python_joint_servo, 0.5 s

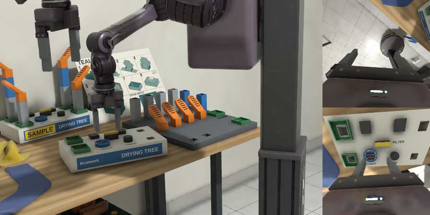R joints 83 22 -107 86 -70 -5 18, 480 -79 123, 1 0 -100, -69 -72 -1, 62. L joints 14 136 -5 126 -70 42 126, 335 387 433, 0 0 -100, 0 -100 0, 110. Torso joints 826. Base. Camera -279 1340 616, 36 -90 -26, -93 -36 -4
right.servo_j([1.447, 0.383, -1.862, 1.494, -1.218, -0.095, 0.307])
right.gripper.move(0.062)
left.servo_j([0.253, 2.368, -0.090, 2.200, -1.215, 0.736, 2.196])
left.gripper.move(0.110)
torso.move(0.826)
base.move(0.000, 0.000, 0.000)

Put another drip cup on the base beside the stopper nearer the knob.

right.servo_j([1.466, 0.766, -1.936, 1.895, -1.177, -0.212, 0.251])
left.servo_j([0.251, 2.368, -0.092, 2.198, -1.214, 0.734, 2.194])
